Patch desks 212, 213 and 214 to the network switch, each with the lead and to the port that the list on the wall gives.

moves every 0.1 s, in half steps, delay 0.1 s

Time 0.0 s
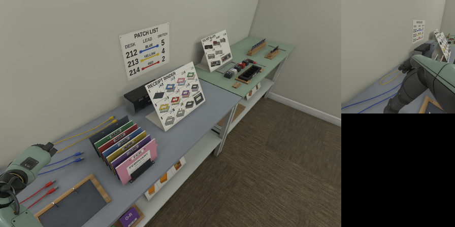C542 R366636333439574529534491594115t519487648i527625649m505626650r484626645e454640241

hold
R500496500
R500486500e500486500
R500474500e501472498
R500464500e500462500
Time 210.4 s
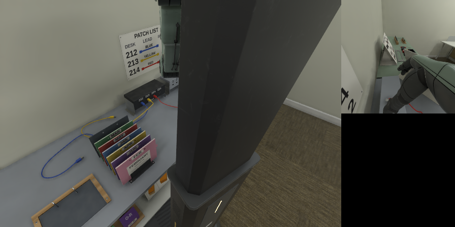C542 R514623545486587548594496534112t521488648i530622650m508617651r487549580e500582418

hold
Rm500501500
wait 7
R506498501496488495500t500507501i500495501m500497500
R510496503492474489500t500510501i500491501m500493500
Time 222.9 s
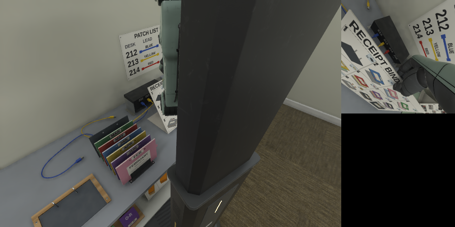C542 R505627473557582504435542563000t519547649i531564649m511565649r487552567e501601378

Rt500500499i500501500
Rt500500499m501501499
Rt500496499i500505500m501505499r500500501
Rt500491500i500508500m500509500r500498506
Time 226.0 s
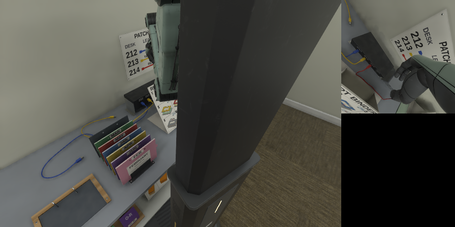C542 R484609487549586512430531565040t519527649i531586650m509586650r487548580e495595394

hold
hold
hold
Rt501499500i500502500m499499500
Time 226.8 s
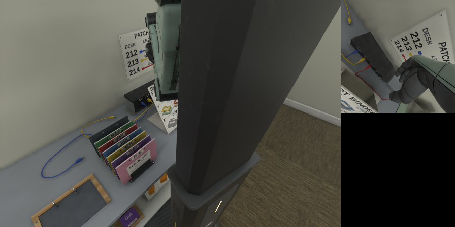C542 R484609487549586512430531565050t519516651i528599653m507572641r487548580e495595394

Ri493516496
Rt500492498m501500487
Ri498501499
Rm500501496
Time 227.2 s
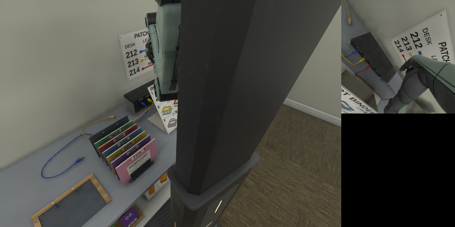C542 R484609487549586512430531565081t519488648i520625648m508552594r487548580e495595394

R503502504501504503500t500503501i500497501
R508506514502512508500t500507501i500494502
R516512525507524513500t500510501i500491502
R523518533510534519500t500510500i500490501
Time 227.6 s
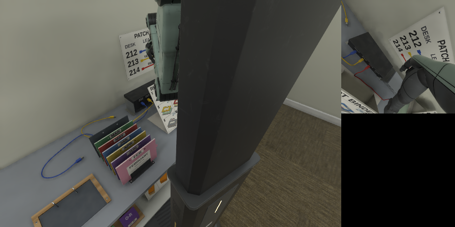C542 R485610488547588511432528568077t519491649i520622649m508553590r487548580e495595394

R527522538510538524500t500510500i500490500
R526520540511540525500t500510500i500490500
R528520541511542525500t500510499i500490499
R529522539511544525500t500510495i500490494
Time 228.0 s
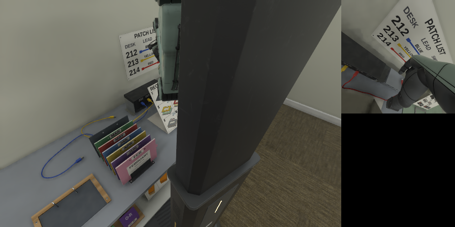C542 R489614496534594505451513586057t519504649i520608650m508553590r487548580e498595394

R529522539514544524500t501510488i501490488
R529522539514542524500t502510483i502491484
R529522539513542526500t501506488i502492487
R529522539511544525500t501506491i501492492
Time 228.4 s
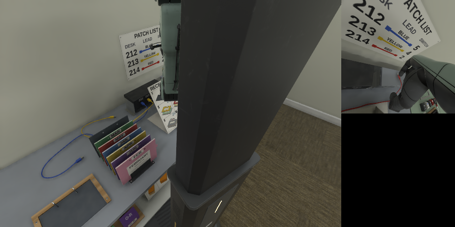C542 R495620505517598505481498598035t521519637i521593638m508553590r487548580e501596394

R528524541512544523500t501507496i501495497
R528524541514542524500t501504497
R528524536513542526500t500502499i500496500
R528522536511542525500
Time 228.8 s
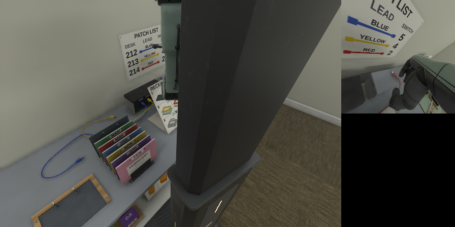C542 R501625514501599510516490598024t522526629i523586630m508553590r487548580e502595395

R527522538512544523500t500503500i500497500
R527524538512544523500t500501500
R527524538512544523500t501507499i501494498m500500497r500500498
R528524536514544524500t500502500i500500501m500499500r500501500
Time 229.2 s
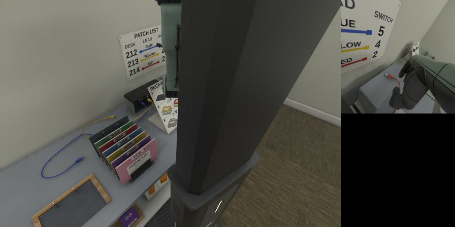C542 R507630523487597521549488586020t522528628i523582630m508553590r487548580e503594398

R526524535512542523500t500502500i500498500m500500501r500501500
R524522534511540522500t500499501i500503501r500500501
R518518529510534519500i500502500
R513514521508526514500
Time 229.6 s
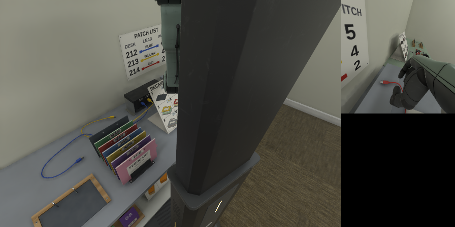C542 R512635532478591535576493565016t522531628i523580630m508552590r487549579e504591403

R509508512505516507500
R503504504501506503500
hold
hold
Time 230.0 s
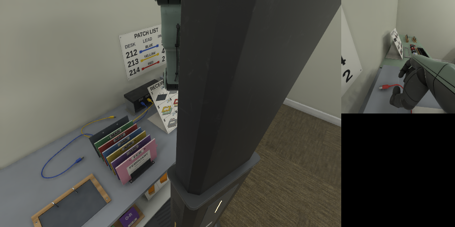C542 R514637535477588541584497554018t522531629i523582631m508553590r487549580e504590405

hold
hold
R496512511502498497500
R493526526505494491500
R490540538509492489500
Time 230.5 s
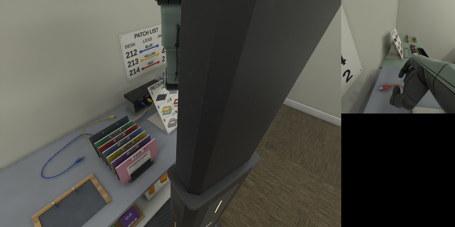C542 R514638536478588541583495555018t522531629i523582631m508553590r487549580e503589406

R491548545511492485500
R491546541510492487500
R491542532509492489500
R493540521505494491500
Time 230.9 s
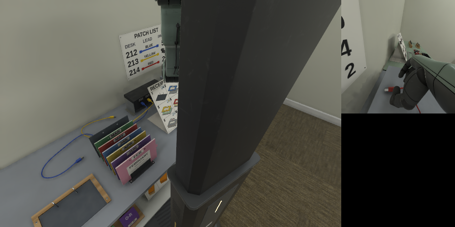C542 R512648545483588545579484560018t522531629i523582631m508553590r487549580e502584415

R496536511
R498530503501500498500
R500526500
R500520500
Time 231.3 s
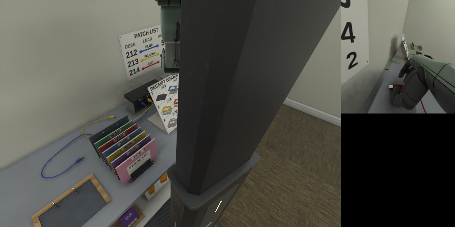C542 R512656549486587547576479561018t522531629i523582631m508553590r487549580e501578422

hold
R502508497500500500500
hold
hold
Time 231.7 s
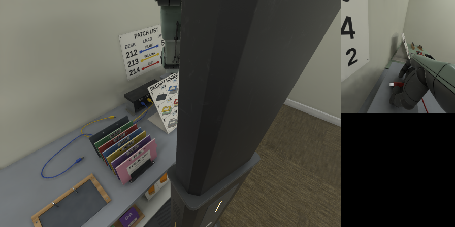C542 R512658549485587547576480561018t523531628i523582631m508553590r487549580e501575425

R499506497
Rt499500501
hold
Rt499499501
R501504498t499503500i500497500
R501496498t499506500i500493500
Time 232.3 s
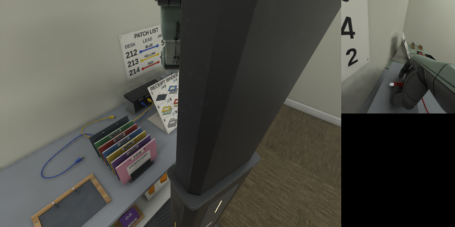C542 R511658549485587547576480562017t523531629i523582631m508553590r487549580e501575425

R499492497t500510500i501490500
Rt500510500i501495500
R500494500i500495500
Rt500494499i500498499
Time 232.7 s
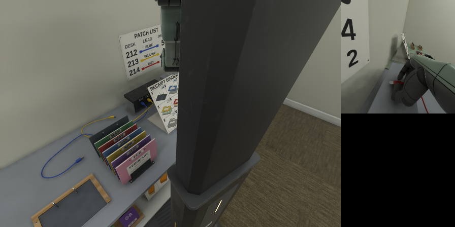C542 R511657549486587547576479561003t522541629i524574631m508553590r487549580e501577423

Rt500495498i501495498m500500497r500500498
Rt500497500i500498500m500500499r500499500
Rt500502501m500500501r500500501
Rt500503501r500500501
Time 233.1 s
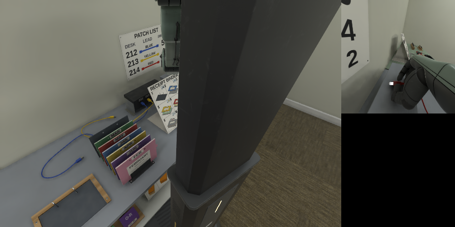C542 R511657549486587547576479561004t522538628i524570630m508553588r487548579e501577423

Rt500505500m500500501
Rt500502499i500497499m500500499r500500499
Rt500503498i501495498m500500497r500500497
Rm500500496r500500496
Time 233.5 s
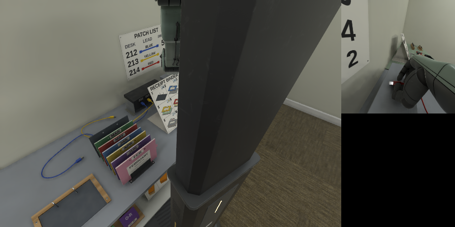C542 R511656549486587547576479561001t522541628i524570631m508552589r487548579e501577423

Rm500500496
Rt500502500i500498500m500500496r500500497
Rt501502500m500500497r500501497
Rt500501500m500500499r500500499
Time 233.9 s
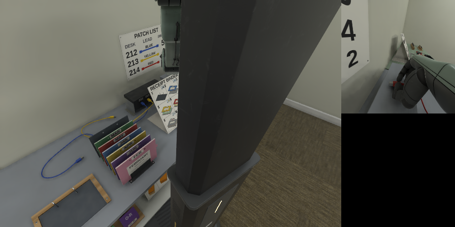C542 R511657549486587547576479561000t522542627i525565629m508553584r487548575e501577423

Rt500499500i500501500m500500502r500500502
hold
Rt500498500i500502500
Rt500498500i500502500
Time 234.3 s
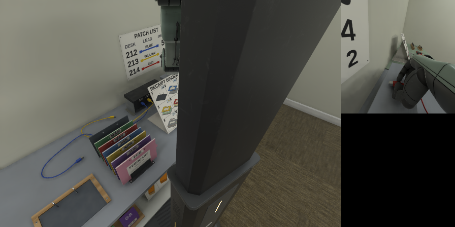C542 R511657549486587547576479561000t522542628i525566629m508552585r487549576e501577423

Rt500498500i500502500
Rt500497500i500504500
Rt500498500
Rt500500499
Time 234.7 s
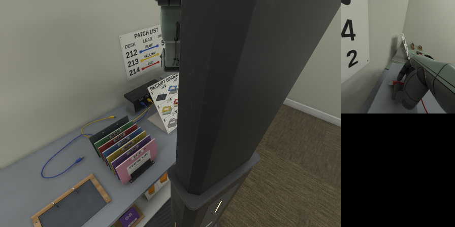C542 R511657549486587547576479561003t522539627i525570629m508553585r487549576e501577423

Rt500500501i499503501m500500502r500500502
Ri499503501m500500503r500500503
Rt500499501i499503501m500500503
R500502500m500500502
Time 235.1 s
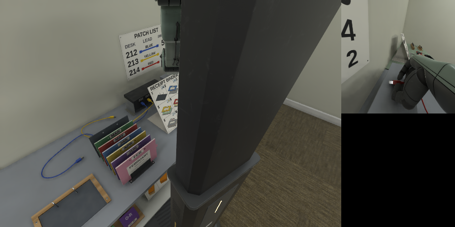C542 R511657549486587547576479561005t522539628i524573630m508552587r487549578e501577423

R500508500m500500502r500500501
R498510499
hold
R500500500
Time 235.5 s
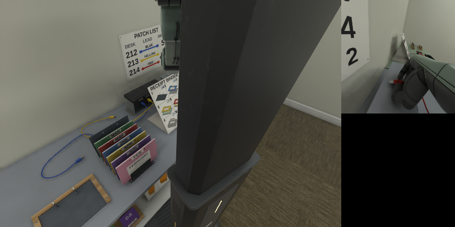C542 R511658549486587547576479561006t522539628i524574630m508552590r487549580e501576424

hold
Rt500499501
hold
hold
hold
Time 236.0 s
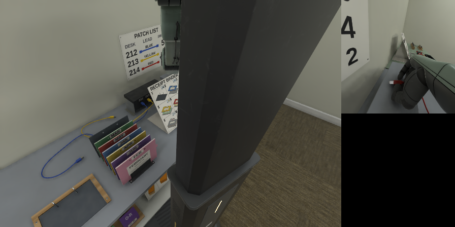C542 R511658549486587547576479561006t522538629i524574630m508552590r487549580e501576424

Rt500503500i500497500
Rt500505500i500495500
hold
Rt500500499i500499499
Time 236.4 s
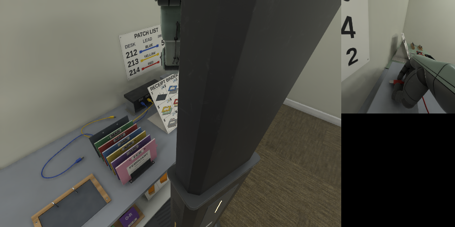C542 R511658549486587547576479561002t522541629i524572631m508552590r487549580e501576424

Rt500501498i500498498m500500498r500500498
Rt500503498i501496497m500499496r500500496
Rt501504498i501495498
Rt501505498i501495498m500500496r500500496
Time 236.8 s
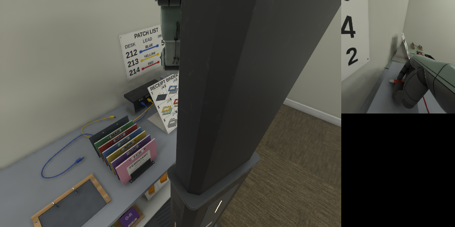C542 R511658549486587547576479561000t522542628i524570629m508552587r487549577e501576424

Ri501495498m500500496r500500497
Rt500505498m500500496r500500497
Ri501495498m500500496r500501497
Rm500500496r500501497
